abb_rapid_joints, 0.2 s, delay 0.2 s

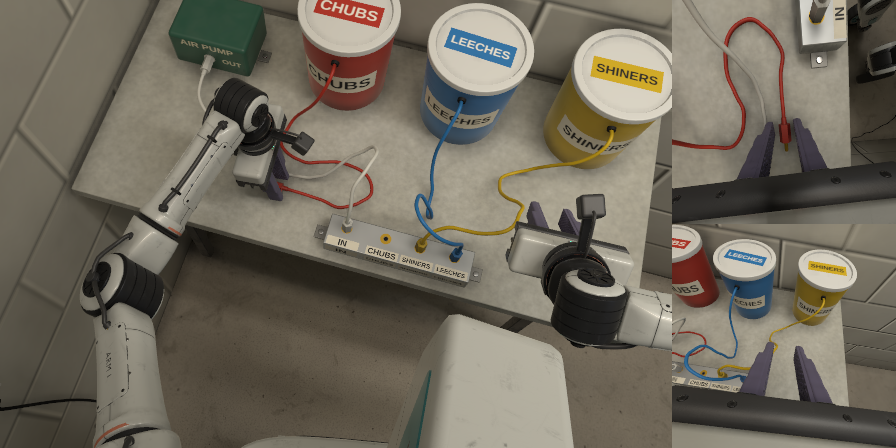R joints 121 51 -104 137 -112 85 -84, 465 -201 245, 67 -10 -74, -16 -99 -1, 32. L joints 62 25 -52 64 62 -97 111, 577 202 16, -2 -12 -99, -99 13 0, 30. Torso joints 335. Base. Camera 122 62 1065, 35 3 -94, 9 -100 0
T_ROB_R: MoveAbsJ [121.3,50.7,-104.4,136.6,-111.9,85.4,-84.1], vmax, fine, tool0;
T_ROB_R: g_MoveTo 32.3;
T_ROB_L: MoveAbsJ [61.8,24.8,-51.6,64.2,62.4,-97.0,110.9], vmax, fine, tool0;
T_ROB_L: g_MoveTo 30.2;
Set_torso [334.5];
Set_base [0.0,0.0,0.0];

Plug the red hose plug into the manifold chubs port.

T_ROB_R: MoveAbsJ [121.3,50.7,-104.4,136.6,-111.9,85.4,-84.2], vmax, fine, tool0;
T_ROB_L: MoveAbsJ [61.7,24.8,-51.6,64.1,62.3,-97.0,110.8], vmax, fine, tool0;
T_ROB_L: g_MoveTo 0.0;
Set_base [-0.1,0.0,0.0];
